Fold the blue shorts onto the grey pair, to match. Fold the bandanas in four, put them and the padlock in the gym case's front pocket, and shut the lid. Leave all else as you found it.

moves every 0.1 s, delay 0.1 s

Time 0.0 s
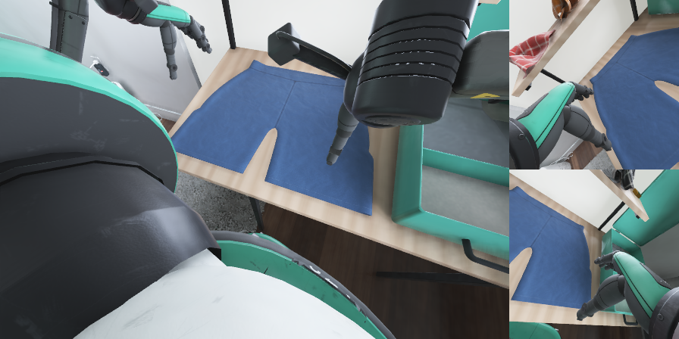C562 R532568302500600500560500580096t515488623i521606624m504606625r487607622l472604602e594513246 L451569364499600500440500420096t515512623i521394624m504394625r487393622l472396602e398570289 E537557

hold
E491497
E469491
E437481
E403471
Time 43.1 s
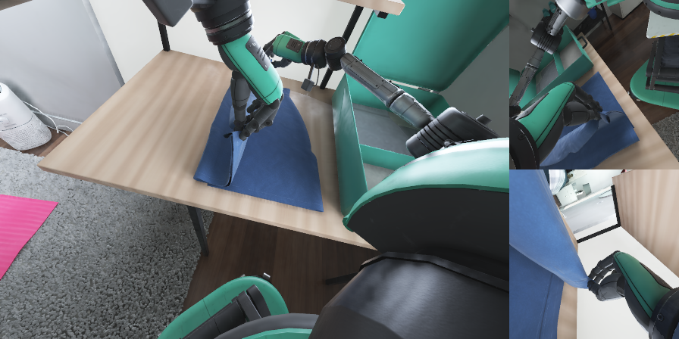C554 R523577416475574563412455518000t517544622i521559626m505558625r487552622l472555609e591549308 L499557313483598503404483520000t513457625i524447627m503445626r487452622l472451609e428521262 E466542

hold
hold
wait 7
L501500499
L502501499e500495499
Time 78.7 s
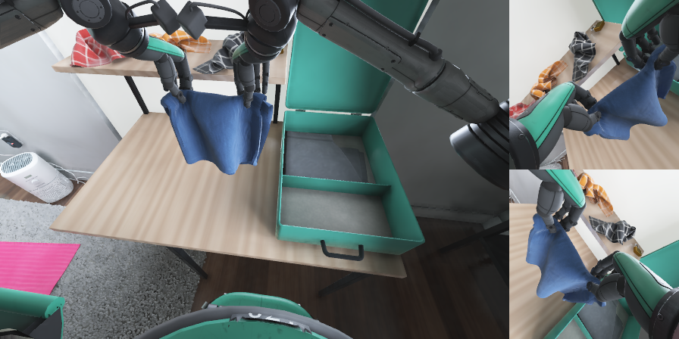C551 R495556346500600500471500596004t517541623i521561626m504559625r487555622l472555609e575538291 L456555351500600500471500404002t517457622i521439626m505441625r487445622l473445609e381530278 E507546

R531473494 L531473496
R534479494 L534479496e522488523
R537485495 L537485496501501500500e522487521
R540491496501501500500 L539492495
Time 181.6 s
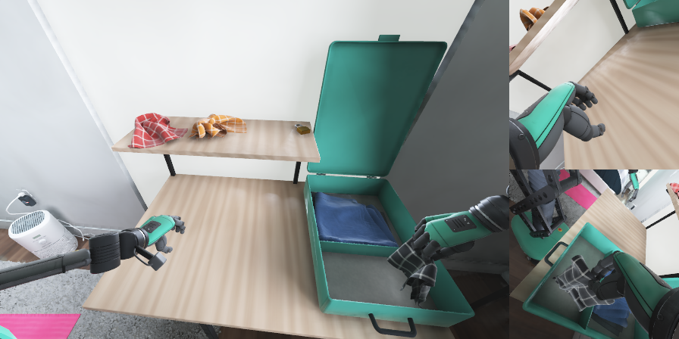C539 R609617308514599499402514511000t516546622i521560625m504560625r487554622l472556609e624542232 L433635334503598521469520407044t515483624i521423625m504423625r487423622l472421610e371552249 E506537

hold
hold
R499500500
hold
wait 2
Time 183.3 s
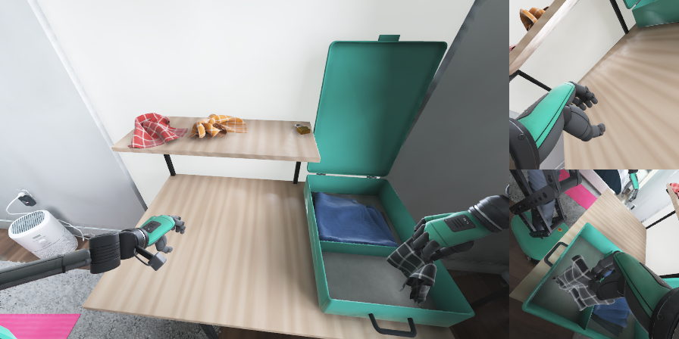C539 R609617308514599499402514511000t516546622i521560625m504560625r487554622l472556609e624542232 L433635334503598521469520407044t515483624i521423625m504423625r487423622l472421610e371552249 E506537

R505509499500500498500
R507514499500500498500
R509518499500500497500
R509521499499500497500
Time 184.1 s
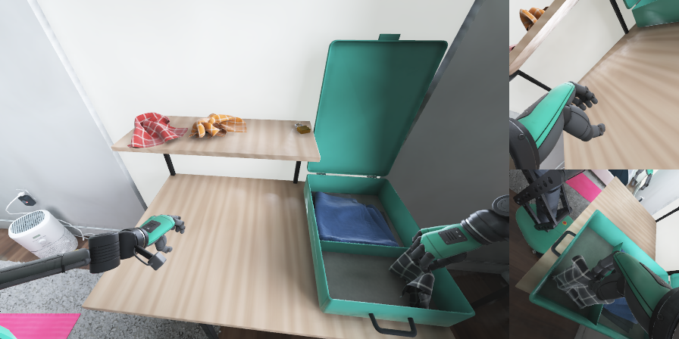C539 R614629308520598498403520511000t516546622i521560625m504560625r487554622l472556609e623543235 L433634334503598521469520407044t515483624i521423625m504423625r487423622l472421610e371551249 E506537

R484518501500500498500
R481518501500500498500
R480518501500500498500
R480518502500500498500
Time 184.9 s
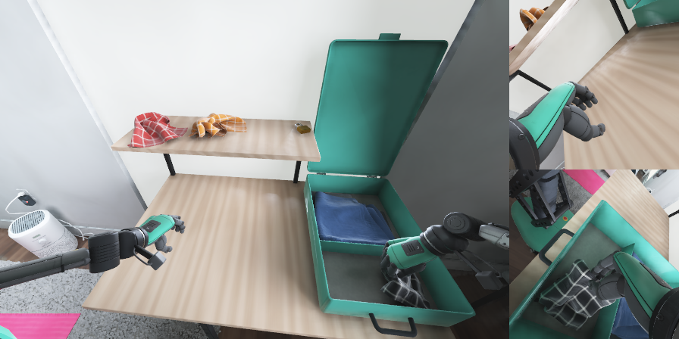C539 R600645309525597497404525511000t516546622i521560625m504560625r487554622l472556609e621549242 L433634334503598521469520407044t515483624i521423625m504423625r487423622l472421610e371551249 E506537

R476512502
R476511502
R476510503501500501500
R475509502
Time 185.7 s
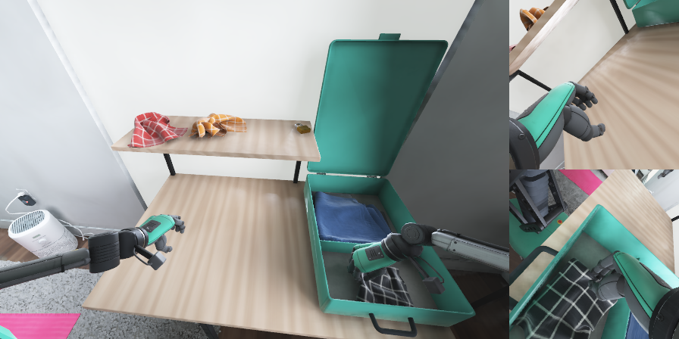C539 R580654311523597497403523511000t516546622i521560625m504560625r487554622l472556609e617556249 L433634334503598521469520407044t515483624i521423625m504423625r487423622l472421610e371551249 E506537

R477505502501500505500
R480505501501500505500
R484503502501500504500
R489502501m500491497
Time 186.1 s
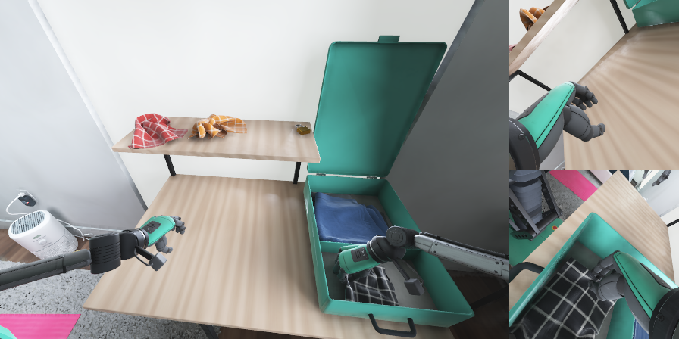C539 R570657312516599498402516511000t516546622i521560625m504560625r487554622l472556609e615559252 L433635334503598521469520407044t515483624i521423625m504423625r487423622l472421610e372552249 E506537

R494501500500500501500
R498500500t502520490
Ri499483494l500499500
hold
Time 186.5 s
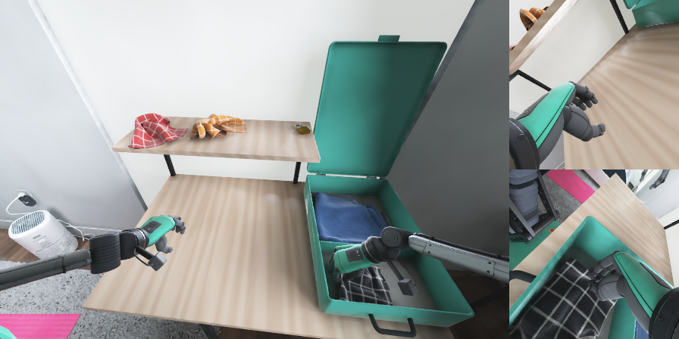C539 R567658313514599498402514511000t516545622i521560626m503559626r487554622l472555609e614560253 L433635334503598521469520407044t515483624i521423625m504423625r487423622l472421610e372552249 E506537

Rt502521490
Rm501491496r500499500
hold
R500500501500500501500i499483493l500499500
R499500501t502522489
R497501502500500502500
R496501503501500504500t503522489
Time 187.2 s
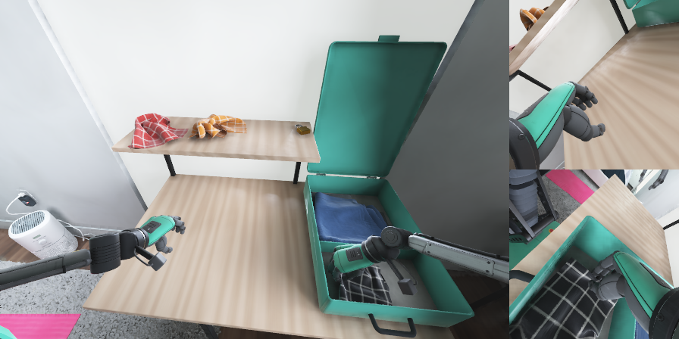C539 R567658313513599498401513511000t516545622i519560626m504559626r487553622l472554609e614560253 L433635334503598521469520407044t515483624i521423625m504423625r487423622l472421610e372552249 E506537

R495501504501500505500t503521489
R495501503501500504500t502515493i501486495m501493497
R496501502500500503500t501511496i501489497m501494498
R497501502500500502500t501508497i501490497m500495498r500501500l500501500
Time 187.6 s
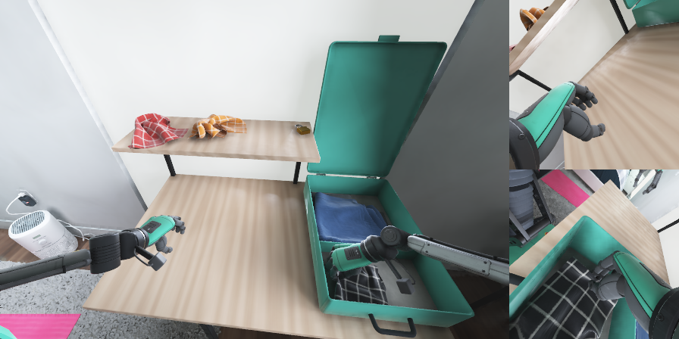C539 R565659315507600499401507511000t516545622i520560626m504559626r487553622l472554609e613562254 L433635334503598521469520407044t515483624i521423625m504423625r487423622l472421610e372552249 E506537

R498501501500500502500t499500500i500494498m500497499r500503500l500503500
Rt499490501i500501499m500502499r500507500l500507500
R500500500t499488502i500502500r500507500l500508500
Rt499488502i500504500m500503500r500506500l500507500
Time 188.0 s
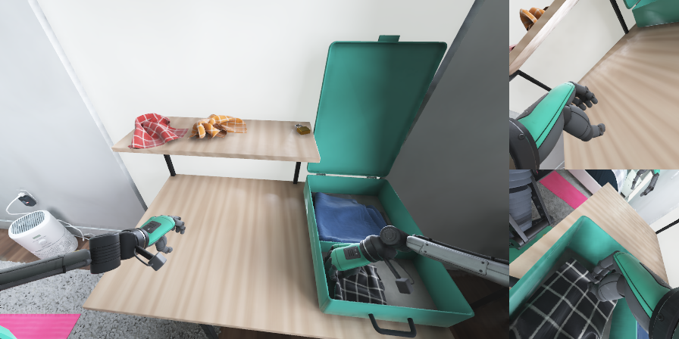C539 R564659315505600499401505511004t516539623i521558625m504559625r487557622l472559609e612563254 L433635334503598521469520407044t515483624i521423625m504423625r487423622l472421610e372552249 E506537

Rt500495501i500501500m500501500r500503500l500503500
Rt500496500i500504500m500504500r500504500l500504500
Ri500503500
Rr500503500
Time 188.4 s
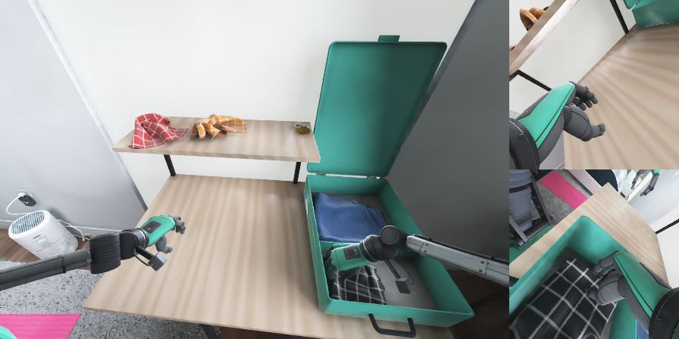C539 R564659315505600499401505511017t515531624i521563625m504563625r487563622l472565609e612563254 L433635334503598521469520407044t515483624i521423625m504423625r487423622l472421610e372552249 E506537

hold
R500499500t500497500i500503500m500503500r500503500l500503500
R500498500t500499500i500501500m500501500r500501500l500501500
R500494500t500496500i500504500m500504500r500504500l500504500
R501491500t500499500i500501500m500501500r500501500l500501500
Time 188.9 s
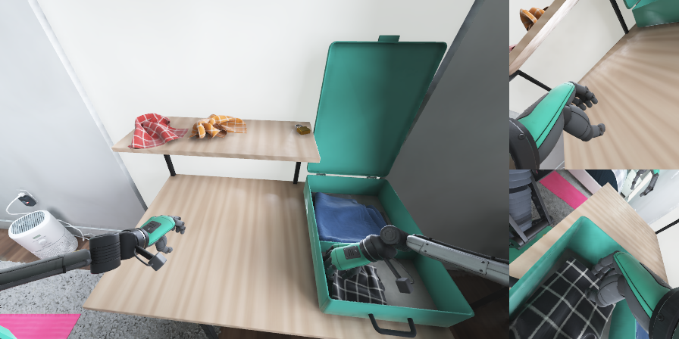C539 R564659315505600499401505511023t515528624i521566625m504566625r487566622l472568609e613563254 L433635334503598521469520407044t515483624i521423625m504423625r487423622l472421610e372552249 E506537

R502486500500501500500t500495500i500504500m500504500r500504500l500504500
R502482499t500498500i500501500m500501500r500501500l500501500
R504476499501502500500t500496500i500504500m500503500r500504500l500504500
R507472499501503501500t500499500i500501500m500501500r500501500l500501500e511483489
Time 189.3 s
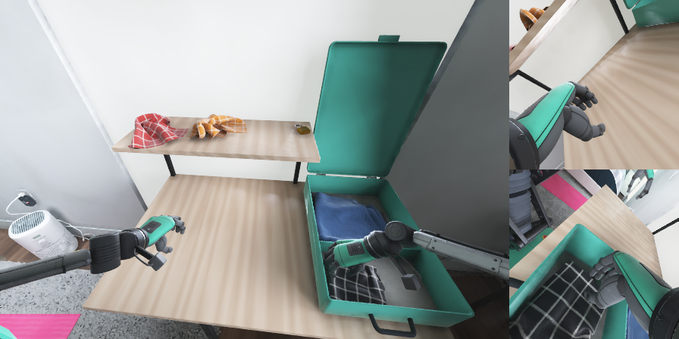C539 R565652315505600500401505512030t515524624i521569625m504569625r487570622l472571609e614560252 L433635334503598521469520407044t515483624i521423625m504423625r487423622l472421610e372552249 E506537

R510468499502505501500t500497500i500503500m500503500r500503500l500503500
R512465499502507501500t500499500i500501500m500501500r500501500l500501500
R514463499503508502500t500497500i500503500m500502500r500502500l500503500
R515462498503509502500t500499500i500501500l500501500
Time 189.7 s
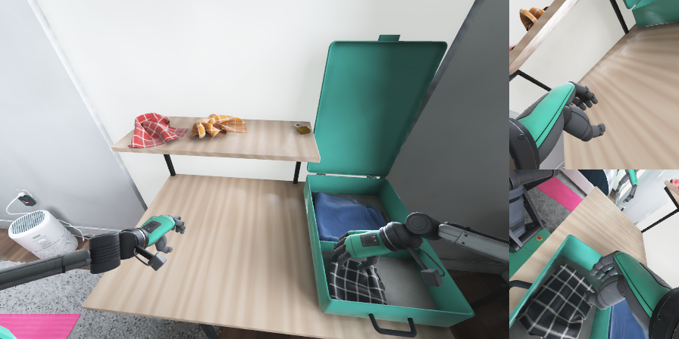C539 R569638314504600503402503520034t515522624i521571625m504572625r487572622l472574609e619552245 L433635334503598521469520407044t515483624i521423625m504423625r487423622l472421610e372552249 E506537

R515462498503509502500t500498500i500502500m500502500r500502500l500502500
R514464498503508502500
R512469499502507502500t500498500
R510476499502506501500m500501500
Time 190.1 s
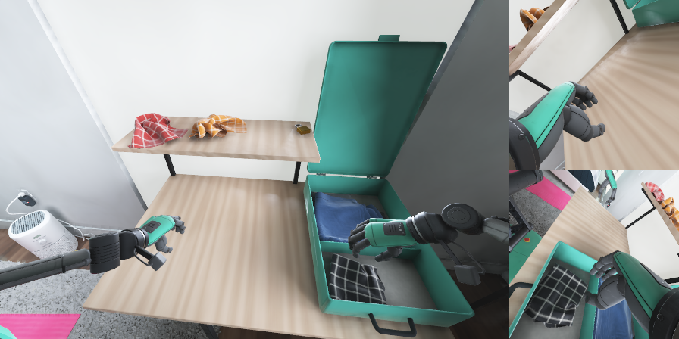C539 R575623314502600507405499532038t515520624i521574625m504574625r487574622l472576609e623545235 L433635334503598521469520407044t515483624i521423625m504423625r487423622l472421610e371552249 E506537

R507484499501504501500
R504492500
R501497500
hold
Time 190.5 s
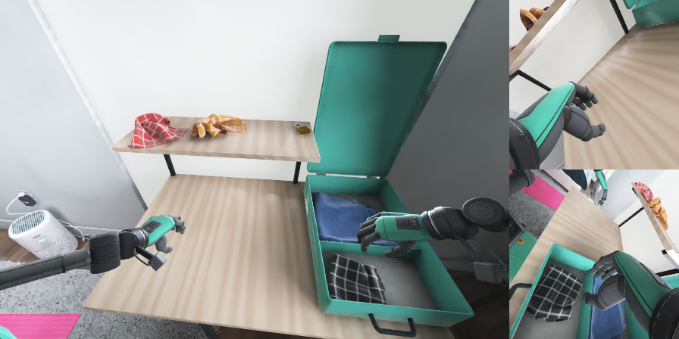C539 R577617314501600509407498537040t514519624i521574625m504574625r487574622l472576609e624542230 L433635334503598521469520407044t515483624i521423625m504423625r487423622l472421610e372552249 E506537

R500499500
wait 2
L499498500
R499500501501501500500i500501500r500501500l500501500 L498496501
R496498502501502501500 L496490503500499500500
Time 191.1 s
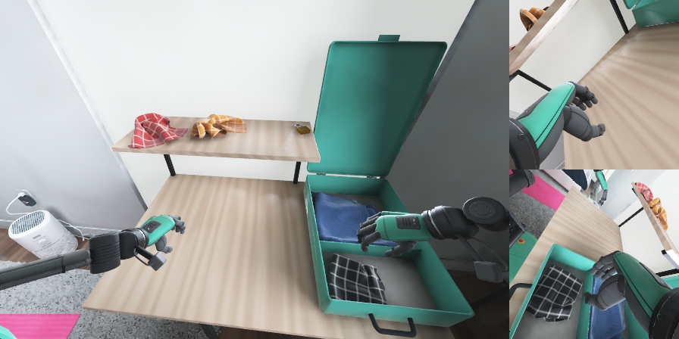C539 R577617313501600508407498536040t514519624i521574625m504574625r487574622l472576609e624542230 L433635334503598521469520407044t515483624i521423625m504423625r487423622l472421610e371552249 E506537

R494497502501504502500m500501500 L493483505i500501500m500501500r500501500l500501500
R491495503501506504500 L488474507499498500500
R488495504501507505500t501499500i500501500r500501500l500501500 L484466509499497500500t500499500
R486494505502508505500 L481460511499497500500
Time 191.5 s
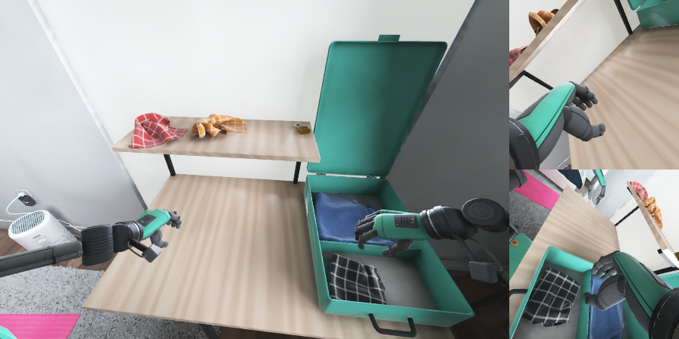C539 R575616315499599510409495541041t514519624i521575625m504575625r487575622l472577609e625542229 L430628336502598520470520407044t515483624i521424625m504424625r487423622l472421610e370545250 E506537

R485493505502509505500t500498500m500501500l500501500 L480458511499497499500i500501500m500501500r500501500
R485492505502510506500t500499500 L480457511498497499500l500501500
R485493505502510506500t500499500i500501500r500501500l500501500 L480456512499497500500t500499500l500499500
R485493505502509506500 L479457512499497500500l500501500
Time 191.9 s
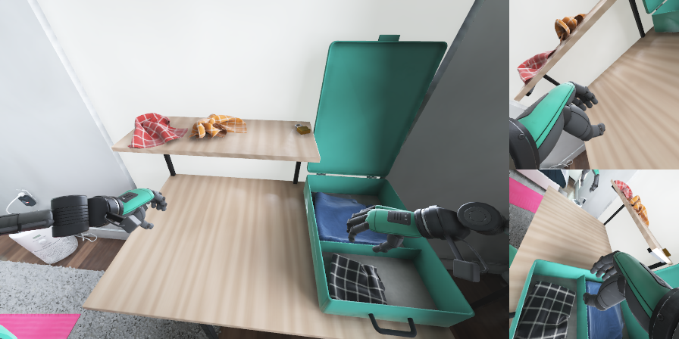C539 R568613317492599513416487552043t515518624i521576625m504576625r487576622l472578609e625542228 L422611341503598519475519405042t515482624i521425625m504425625r487424622l472422610e371525250 E506537

R485493506502509506500t500499500m500501500 L479457512499496500500i500501500m500501500r500501500l500500499
R485493506502510507500 L478459514498496500500t500497500i500502500l500502500
R484494505502511508500 L478461517498495500500t500499500i500501500l501500500
R484496505502511509500 L476464521497495500500t500498500i500501500m500501500r500501500l500502500
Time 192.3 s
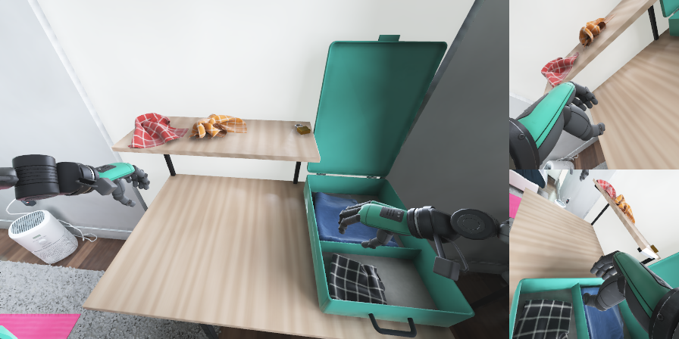C539 R562610320486597517425478563044t515517624i521576625m504577625r487577622l472579609e625542228 L414593346502598517479517404040t515481624i521426625m504426625r487425622l472422609e377504250 E506537

R483496505501512510500 L475466524497494499500r500501500l500501500
R486497504501510509500 L482472523498495499500t500497500i500501500r500501500l500502500e557458530
R490498503500508507500 L489481518498496500500t500501500e526485514
R492499502500506506500 L490488511498497500500t500501500m500501500e504499504
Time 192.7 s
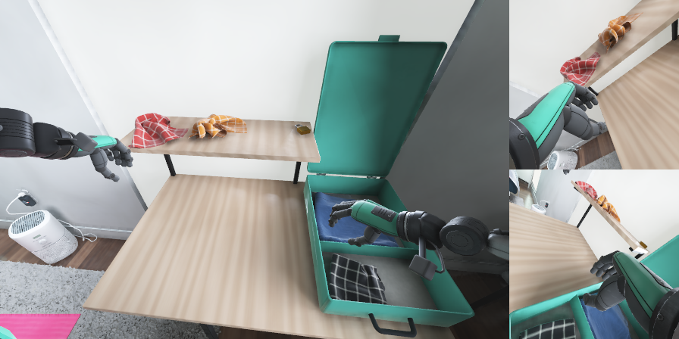C539 R555609322477595523440468573045t515517624i521576625m504577625r487577622l472579609e624543229 L406579355502599514486514402037t515479624i521427625m504426625r487426622l472424609e401480261 E506537

R492498501500505505500 L488489509499497500500t500501500e500501501
R492498501501505505500 L489489510499497500500e499501501
R492498501500506506500 L489488513498497500500t500498500i500501500r500501500e500502504
R489499502500508508500 L487485518498496500500t500499500e501503507
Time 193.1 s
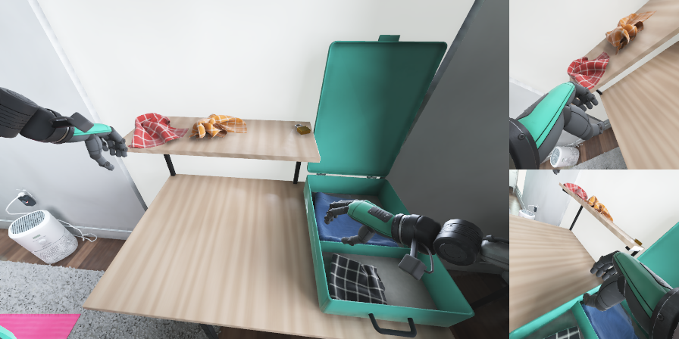C539 R552608323471592525449463577045t515517624i521576625m504577625r487577622l472579609e625543229 L402574360501599512490512401037t515479624i521427625m504427625r487426622l473425609e402480263 E506537

R487499503499509509500 L485483522497495500500t500499500i500501500m500501500r500501500l500501500e503504510
R485499504498511511500 L485485526497495500500r500501500e504506516
R484498505497513512500 L486490528497495500500t500499500i500501500m500501500r500501500e504509521
R483498506496513512500 L490497530497496501500t500496499i500502500l500501500e504513526
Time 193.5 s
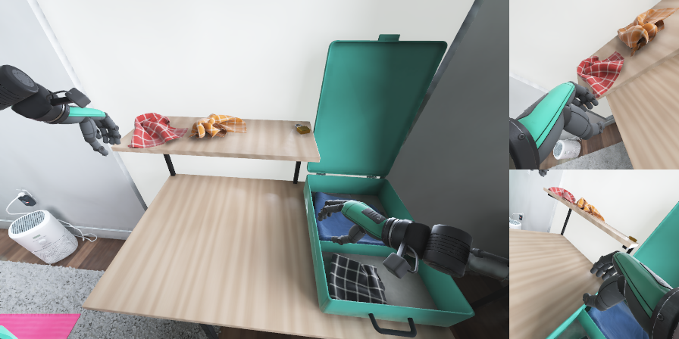C539 R546608324463589528464459583045t515517624i521576625m504577625r487577622l472579609e623548230 L396568368501600508496509400035t515478624i521428625m504428625r487427622l472425609e403482267 E506537

R483499506495513512500 L493503531497497501500t500499500i500501500m500501500r500501500e505518528
R483500506495513512500 L496507531497497501500t500497500i500501500l500501500e506520529
R485500506495512511500 L497508530497498501500t500501500e505522528
R487499505496510510500 L498506525498498501500e504520523
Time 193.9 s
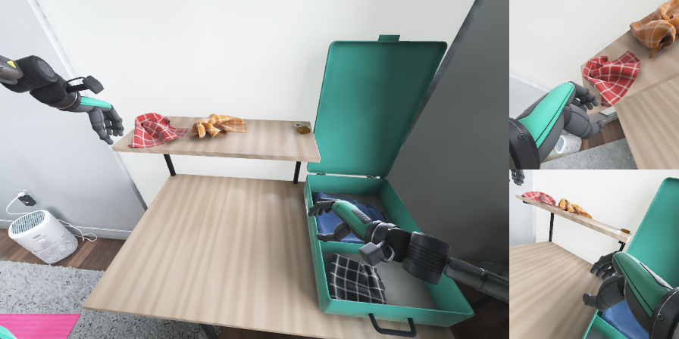C539 R539607327454583530487460591045t515517624i521576625m504577625r487577622l472579609e621558231 L394568381500600503501503400032t515476624i521430625m504429625r487429622l472426609e405489279 E506537

R490500503496508508500 L498506519498498500500t500501500
R493500501497505505500 L499504512
R496499501499503502500 L500500506
L500500502
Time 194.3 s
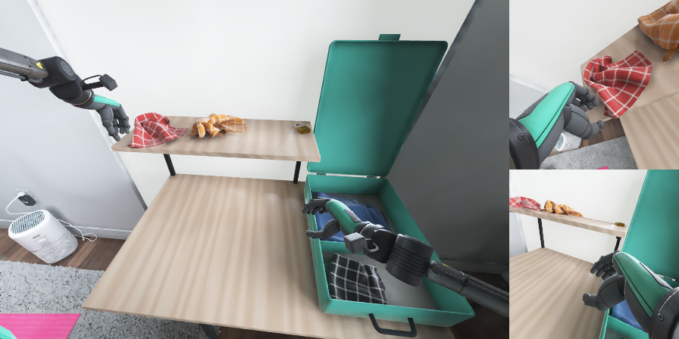C539 R534607328448579532503464593045t515517624i521576625m504577625r487577622l472579609e619564231 L393571389500600500503500400032t515477624i521430625m504429625r487429622l472427609e407496287 E506537

R499500499
L500500500
hold
L500499500
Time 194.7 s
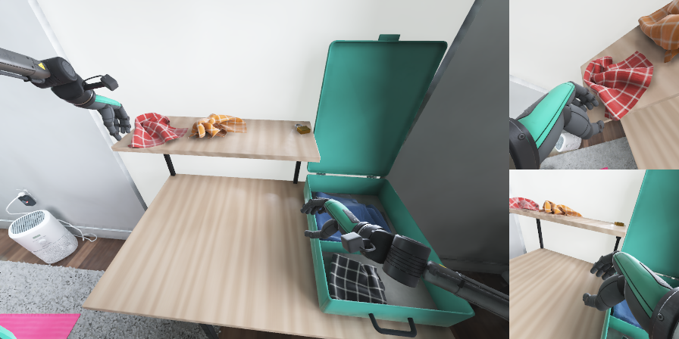C539 R534607328448579532504464593045t515517624i521576625m504577625r487577622l472579609e618566232 L393571390500600500503500400032t515477624i521430625m504429625r487429622l472427609e407497287 E506537

L500494497
L499488492
L499480487
L499474483499500500500e496483482
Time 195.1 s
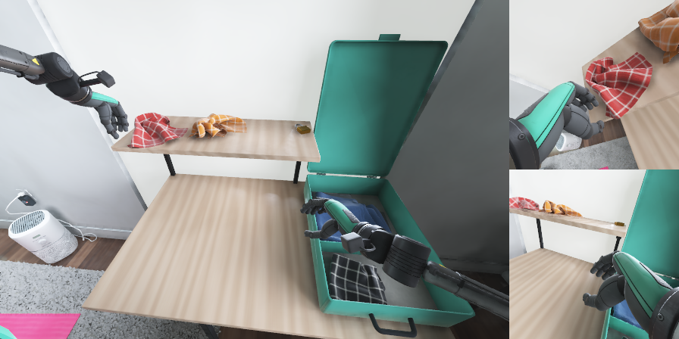C539 R534607328448579532504464593045t515517624i521576625m504577625r487577622l472579609e618565232 L393568388500600500503500400032t515477624i521430625m504429625r487429622l472427609e407495286 E506537

L499475484e496485483
L499481488e497489486
L499489494e499494493
Le499498497
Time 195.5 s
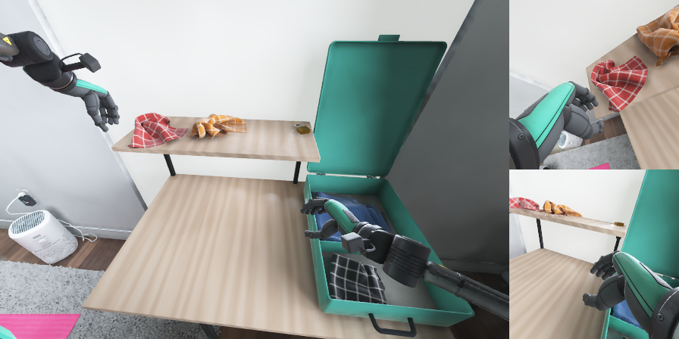C539 R534607328448579532504464593045t515517624i521576625m504577625r487577622l472579609e618566232 L392558382500600500503500400032t515477624i521430625m504429625r487429622l472427609e405489279 E506537

hold
hold
L500500499
L499499499
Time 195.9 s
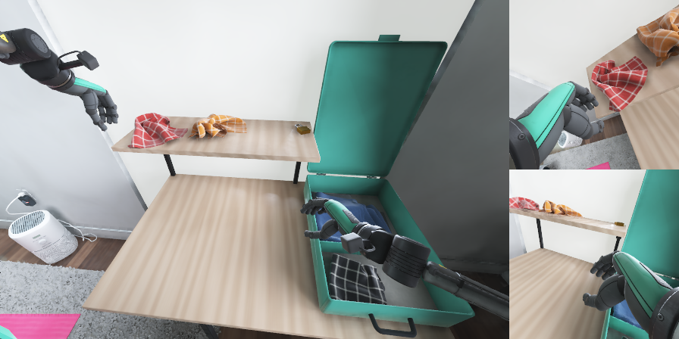C539 R534607328448579532504464593045t515517624i521576625m504577625r487577622l472579609e618566232 L392558382500600500503500400032t515477624i521430625m504429625r487429622l472427609e405488278 E506537

L497497499501501500500
L494494499503502500500
L491491499505502500500
L488488498506503500500e491498489
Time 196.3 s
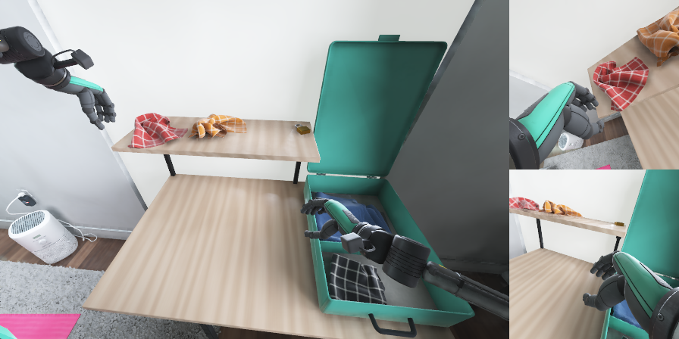C539 R534607328448579532504464593045t515517624i521576625m504577625r487577622l472579609e618566232 L390557382500600502501502400032t515477624i521430625m504429625r487429622l472427609e404488277 E506537

L484485497508504500500e489499486
L481483496510505500500e485500482
L479482494512506500500e481502479
L477480494514506501500e479504477
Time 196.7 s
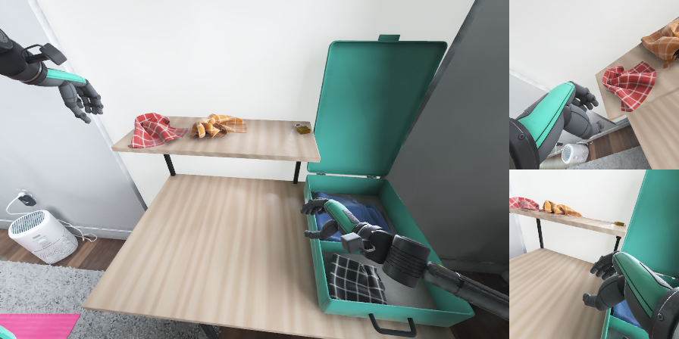C539 R534607328448579532504464593045t515517624i521576625m504577625r487577622l472579609e618566232 L383550381500599515495515401032t515477624i521430625m504429625r487429622l472427609e399488271 E506537

L475481494515506502500e478507475
L474482493516505503500e477511474
L474482493517504504500e476514473
L475485493518504504500e475519473
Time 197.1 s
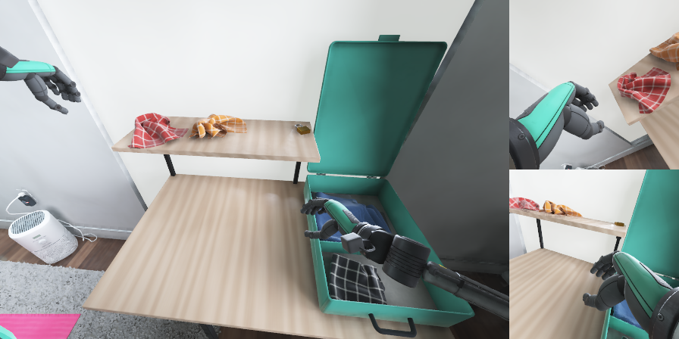C539 R534607328448579532504464593045t515517624i521576625m504577625r487577622l472579609e618565232 L372542379499593536487536408032t515477624i521430625m504429625r487429622l472427609e390491261 E506537

L476487494519503505500e476522474
L478490495519502506500e477526476
L482494497518501507500e478531479
L488496500517500507500e480535483
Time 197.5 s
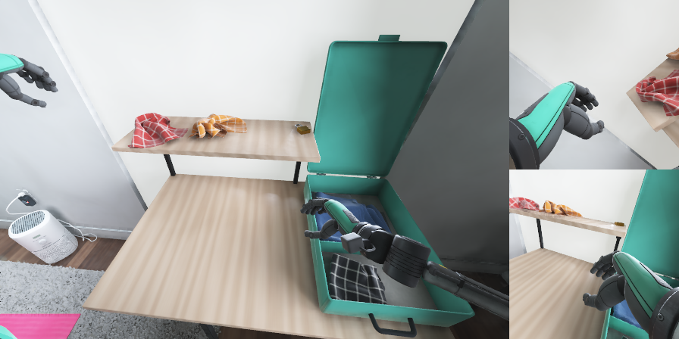C539 R534607328448579532504464593045t515517624i521576625m504577625r487577622l472579609e618566232 L362536377493580560481558421032t515477624i521430625m504429625r487429622l472427609e380500251 E506537

L494499503516499508500e482538487
L501501507515498508500e485540493
L509501511513499508500
L518501514510500509500
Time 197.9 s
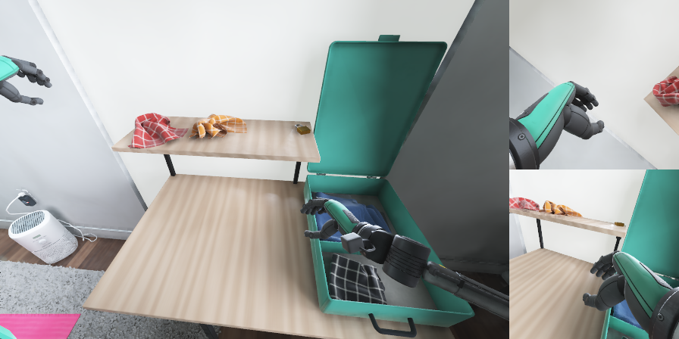C539 R534607328448579532504464593045t515517624i521576625m504577625r487577622l472579609e618565232 L359535379484564576476572435032t515477624i521430625m504429625r487429622l472427609e372515245 E506537

L527498518509501510500
L537496520508502510500
L539496523505500509500
Re501496502 L528504525497495507500e506536529
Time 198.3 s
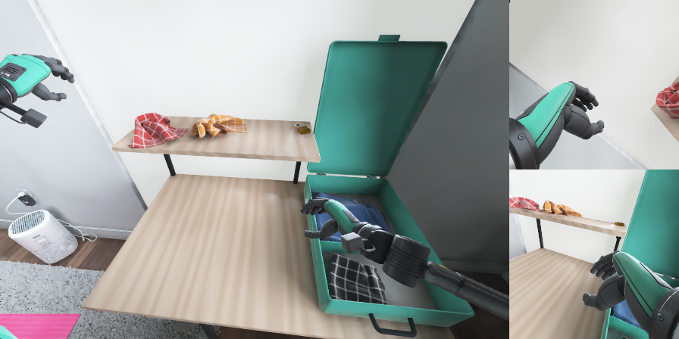C539 R534607328448579532504464593045t515517624i521576625m504577625r487577622l472579609e618566232 L371535387478552583465575444032t515477624i521430625m504429625r487429622l472427609e370531249 E506537

L516515524488491504500e510533534
L513531521480490502500
L511522515479491500500
L511522509479493497500
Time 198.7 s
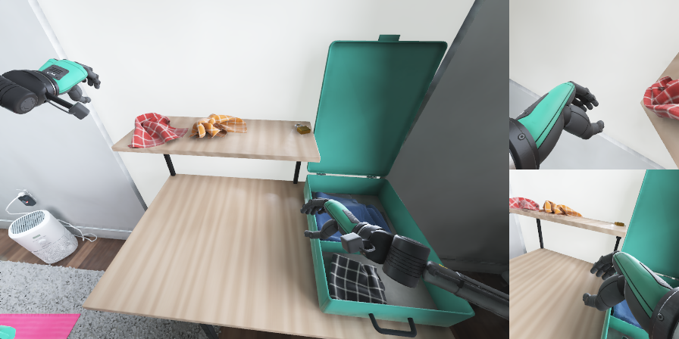C539 R534607328448579533504464593045t515517624i521576625m504577625r487577622l472579609e618565232 L378543395466565568470561427032t515477624i521430625m504429625r487429622l472427609e374543261 E506537

L509518503479493493500
L506516498480492489500
L504513495481491486500e514505522
L505512493482491485500e514504521
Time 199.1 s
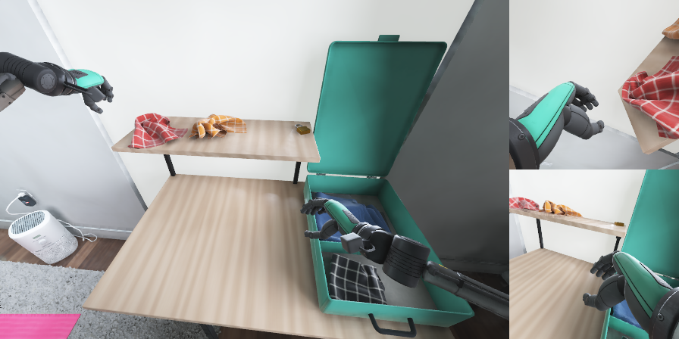C539 R534607328448579532504464593045t515517624i521576625m504577625r487577622l472579609e618565232 L381552395471586542485539409032t515477624i521430625m504429625r487429622l472427609e379547273 E506537

L508511492483493485500e513501519
L511508491484495487500e513500517
L513507490485496489500e512500515
L513505490487497491500e510499512
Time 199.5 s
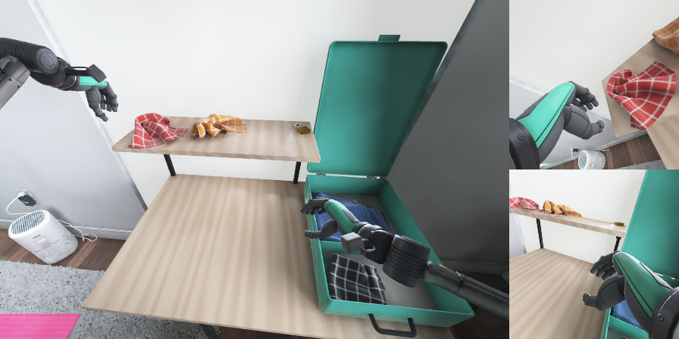C539 R534607328448579532504464593045t515517624i521576625m504577625r487577622l472579609e618565232 L386557390487598518499518402032t515477624i521430625m504429625r487429622l472427609e385548281 E506537

L511503491489498492500e509499510
L510501493491499493500
L508501495493499495500
L505501497496500497500
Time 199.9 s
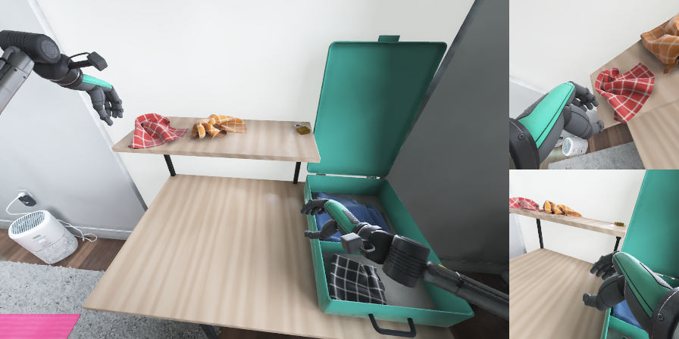C539 R534607328448579532504464593045t515517624i521576625m504577625r487577622l472579609e618565232 L391558387498600503503503400032t515477624i521430625m504429625r487429622l472427609e389547285 E506537

L502500498498500499500
hold
hold
L500500500
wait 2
L501502500
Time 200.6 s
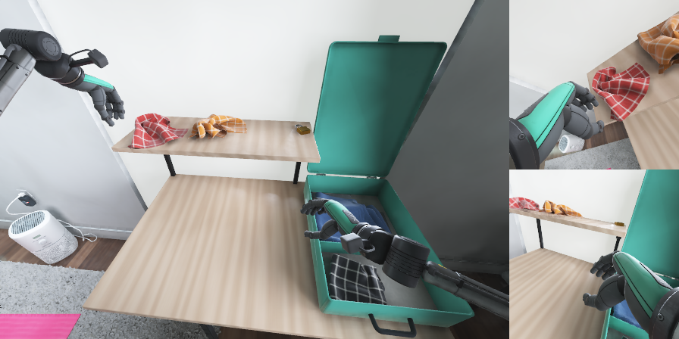C539 R534607328448579532504464593045t515517624i521576625m504577625r487577622l472579609e618565232 L392558386500600500503500400032t515477624i521430625m504429625r487429622l472427609e390547286 E506537

L501505501
L502510504500501500500
L503515506r500501500l500501500
L504518507500502500500m500501500
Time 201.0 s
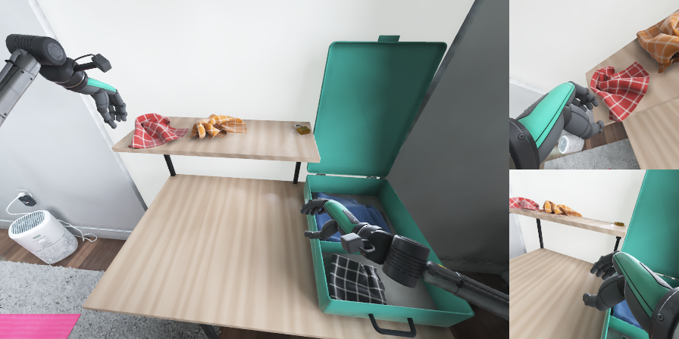C539 R534607328448579532504464593045t515517624i521576625m504577625r487577622l472579609e618565232 L393562387500600500502500400032t515477624i521430625m504429625r487429622l472427609e390548286 E506537

L503519507
L503519507501501500500
L503518507501501500500
L502512505
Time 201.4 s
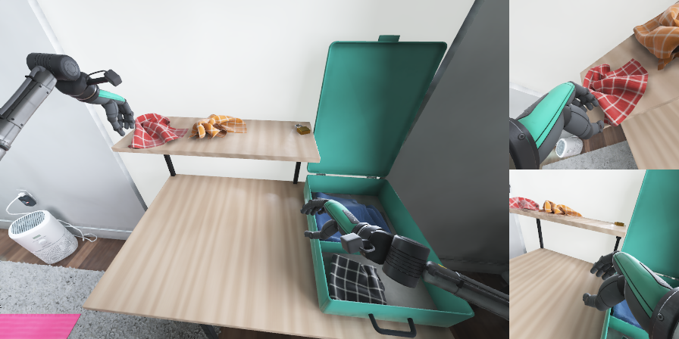C539 R534607328448579532504464593045t515517624i521576625m504577625r487577622l472579609e618565232 L394569390500600500500500400031t515477624i521430625m504430625r487430622l472427609e392550287 E506537

L502507503
hold
L500501500
hold
